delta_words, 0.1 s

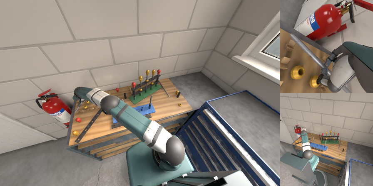R -531 703 518, 6 96 27, -97 -1 23, 1, tips 20 34 106, 19 55 108, 6 45 62. Base. Head -16 49. Camera 770, 0 75 66, 100 0 0

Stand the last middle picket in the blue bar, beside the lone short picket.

R right 9 up 30 near 18 tipnear 2 cw 4 tipleft 4 close 1t499506496i501491494m500499500 B500500500 E501500
